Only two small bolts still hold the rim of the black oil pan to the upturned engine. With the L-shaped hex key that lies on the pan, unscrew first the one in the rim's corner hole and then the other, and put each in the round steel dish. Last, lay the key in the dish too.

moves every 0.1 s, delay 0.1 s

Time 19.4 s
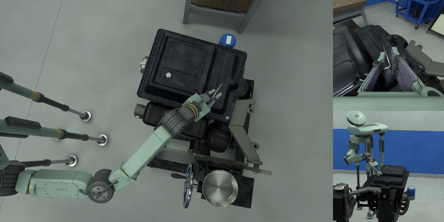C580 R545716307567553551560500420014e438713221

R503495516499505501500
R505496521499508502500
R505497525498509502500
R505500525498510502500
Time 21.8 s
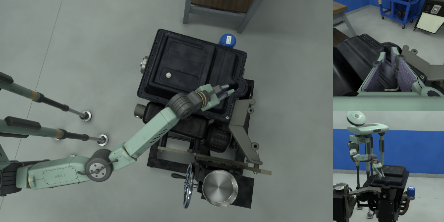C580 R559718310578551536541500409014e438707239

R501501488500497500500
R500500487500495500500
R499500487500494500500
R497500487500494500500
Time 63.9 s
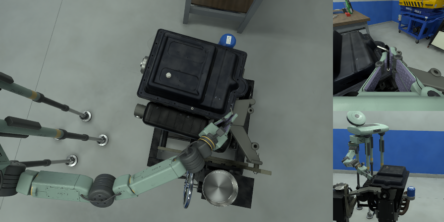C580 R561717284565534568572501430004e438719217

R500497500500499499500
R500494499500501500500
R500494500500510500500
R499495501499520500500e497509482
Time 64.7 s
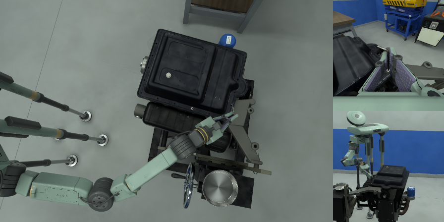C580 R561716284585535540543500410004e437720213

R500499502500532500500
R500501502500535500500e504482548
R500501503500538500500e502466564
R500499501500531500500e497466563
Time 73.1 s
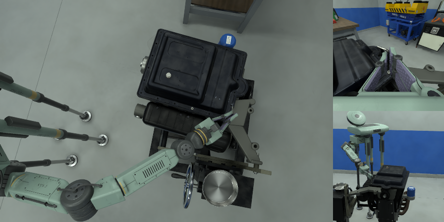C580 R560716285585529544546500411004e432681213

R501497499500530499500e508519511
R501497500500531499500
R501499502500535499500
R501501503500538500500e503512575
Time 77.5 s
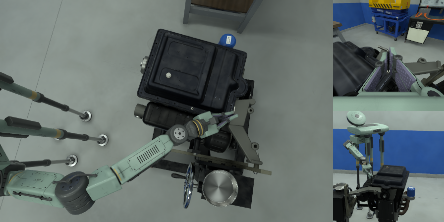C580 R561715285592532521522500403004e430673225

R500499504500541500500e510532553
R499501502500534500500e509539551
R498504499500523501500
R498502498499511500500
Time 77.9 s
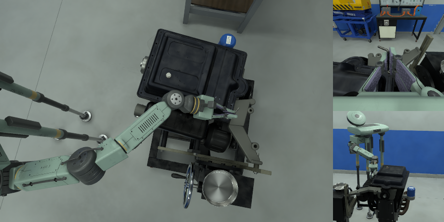C580 R561715286592532477476500403004e433686244

R499500499500504500500
R500501500500501500500
hold
hold
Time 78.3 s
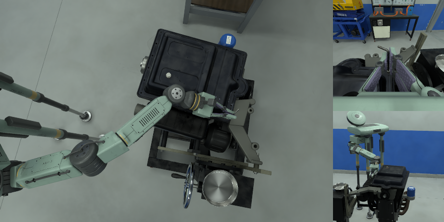C580 R560715286591532474473500404004e433687246

R500500499500500499500e502503496
R500503499e503506494
R501505499500500499500e503507496
R500504500e502505497
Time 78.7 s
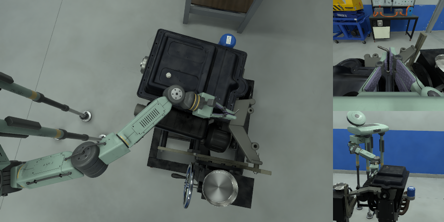C580 R560716285591531474473500404004e434689245

R500503500500499499500
R500503499
R501502499500496500500
R501500499499491500500
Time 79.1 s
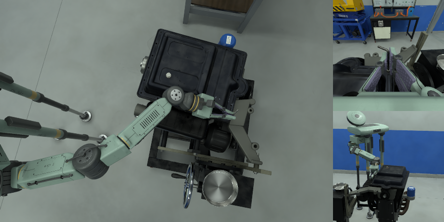C580 R560717285592531477475500403004e435689242

R501500498500483500500
R501500498500477500500
R500500498499473499500e496485452
R500500498499470499500e494487457
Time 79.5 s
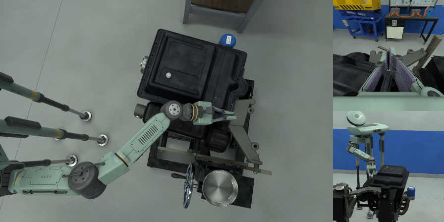C580 R560717285595530506506500400004e434683224

R500500498499468500500
R500501498499469501500
R501501498499470500500e495485504
R501500498500471499500e499492517
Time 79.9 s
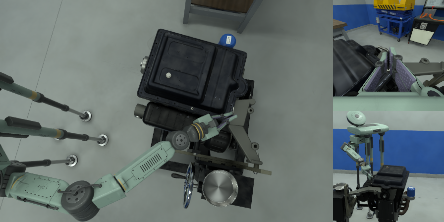C580 R561717284583530548550501413004e431678215

R501499499499475500500
R500499499498482500500
R499498499498489499500
R499495499
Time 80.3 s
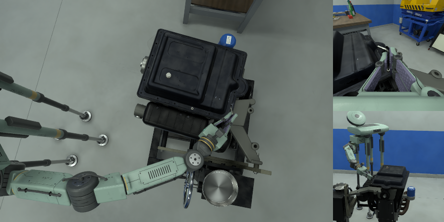C580 R561717283565530569573500431004e434683222

R500492500500507500500
R500491501500521500500
R498496502500529500500
R497502503500532501500e498500482
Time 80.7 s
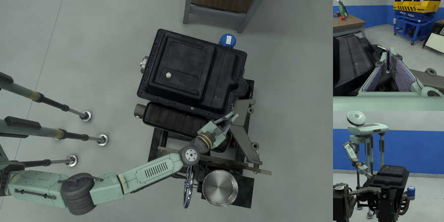C580 R561715284580530552554500416004e431675218

R498502502499532501500
R500498501500532500500
R500498503500533499500
R502499502500537499500e510525555
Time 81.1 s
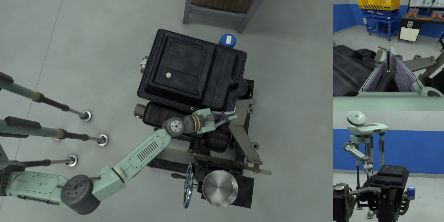C580 R560715285595531510510500401004e433680223

R501501502500535500500
R499503501500524500500
R499500501499513499500
hold
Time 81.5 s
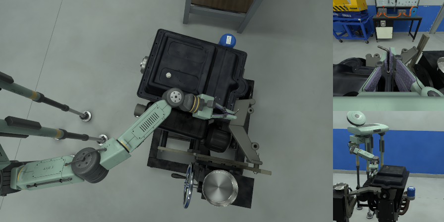C580 R560715285592530475474500403004e435689243

hold
hold
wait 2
R500502500501501500500
R500504500
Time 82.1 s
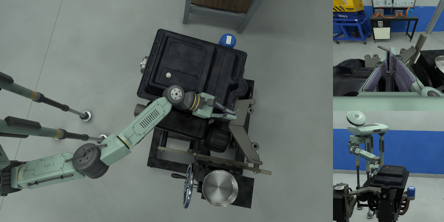C580 R560715285592530474473500404004e435689244

R500505500
R500505500
R500504500500499500500
R500503500500498500500
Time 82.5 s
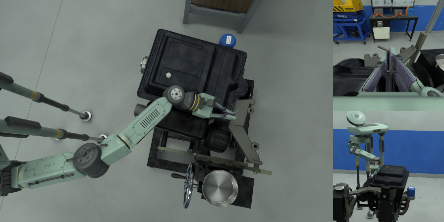C580 R560717285592530474472500404004e435690244

R501502499500494500500
R501500499500488500500
R501500498500481500500
R500500498500475500500
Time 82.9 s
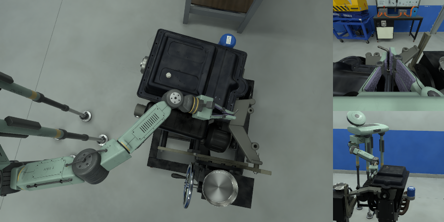C580 R560717285594531486485501401004e435686232

R500500498500471500500
R500501498499469500500
R500501499499471500500
R499502499499473500500
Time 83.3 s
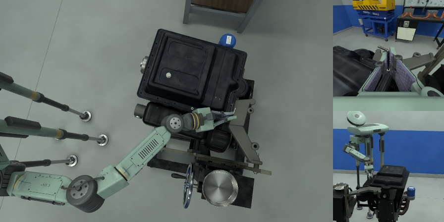C580 R560717284592530526527501404004e433684213

R499504501499477500500
R500501499500482500500e493473526
R501500500500485500500
R501499500499485500500e502501516
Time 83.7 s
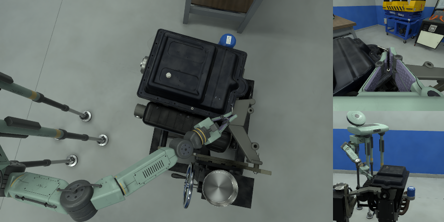C580 R560717284579529554556501417004e431676219

R500500500499486500500
R500499499499486500500
R500498500499490500500
R500495500500497500500
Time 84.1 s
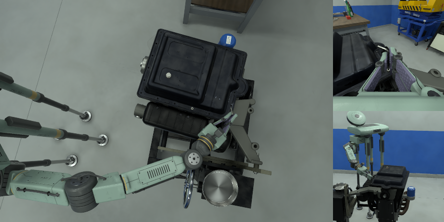C580 R561717283566530569572500431004e434683222

R500493500501510500500
R499493501501523500500
R498498503499530500500
R498501503499532501500e501506484
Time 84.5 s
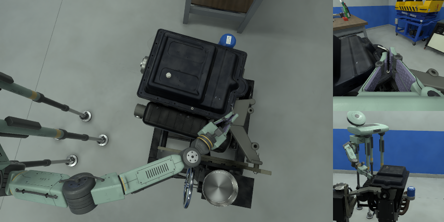C580 R561715284579529554556501417004e431676217

R499500501499531501500
R500497501500530499500
R500498503500533499500e508515538
R502500502500538500500
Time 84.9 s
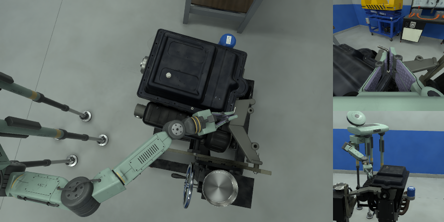C580 R560715285594530515515500401004e433681223

R501502502500535500500
R499501502500523500500
R499500500500512500500
R500500499
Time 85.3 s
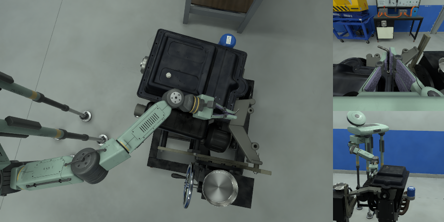C580 R560715285592531476474501403004e434689244

hold
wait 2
R500500500
hold
R500502500499500500500
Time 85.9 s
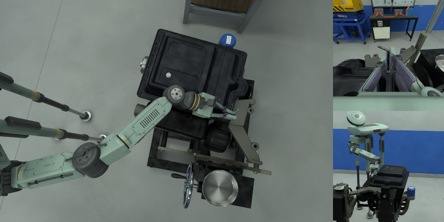C580 R560715285592531474473501404004e434689244

R501503500
R501504500
R500504500
R499504500500499500500
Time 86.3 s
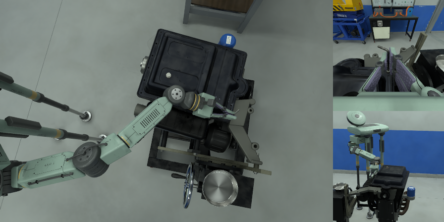C580 R561716285592530474473500404004e434690245

R500504500500498500500
R500504499500494501500
R501504499500488501500
R501504498500481501500
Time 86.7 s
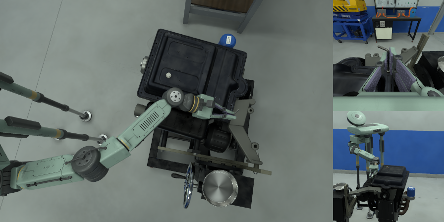C580 R560716285594530482482500402004e435687238

R500504498500475501500
R500504498500471501500
R500504498500469501500
R500504498499472501500
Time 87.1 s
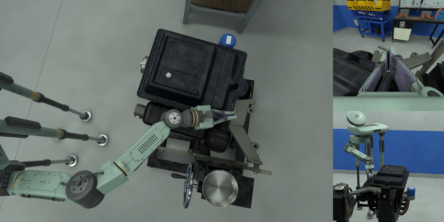C580 R560716285593530520521500402004e433683217

R500505499499476501500
R500507500499479502500
R500507500500482501500
R501503499500486500500e495482525
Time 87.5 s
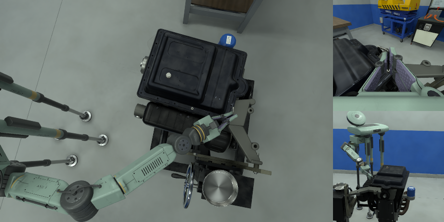C580 R560716284582530548551500414004e431677217

R501502499499488500500e500496515
R501502499499488501500e504507506
R501502499499487501500
R501502499499486500500
